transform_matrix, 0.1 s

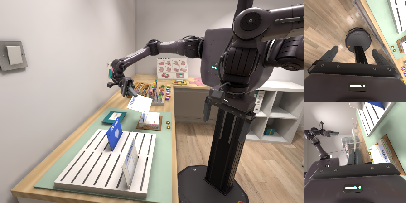R 398 -344 179, 2 95 -31, 5 -32 -95, 1. L 397 161 222, -15 -10 -98, -1 -99 10, 110. Base. Camera 839 348 465, -59 -72 -36, -78 63 3
right matrix: 0.998 0.055 0.018 0.398 0.001 -0.315 0.949 -0.344 0.058 -0.947 -0.315 0.179; gripper: 0.001
left matrix: 0.988 -0.011 -0.152 0.397 -0.026 -0.995 -0.098 0.161 -0.150 0.100 -0.984 0.222; gripper: 0.110
base: 0.000 0.000 0.000

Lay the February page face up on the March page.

right matrix: 0.998 -0.064 -0.007 0.349 -0.008 -0.225 0.974 -0.358 -0.064 -0.972 -0.225 0.158; gripper: 0.000
left matrix: 0.988 -0.011 -0.152 0.397 -0.027 -0.995 -0.098 0.161 -0.150 0.101 -0.984 0.222
